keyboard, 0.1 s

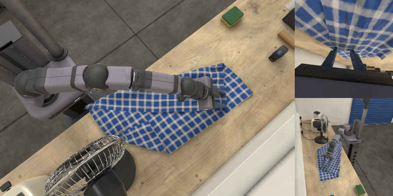R 328 906 233, 70 71 2, -2 0 100, 50. Camera 926, 0 97 26, 100 0 0

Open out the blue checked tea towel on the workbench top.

-
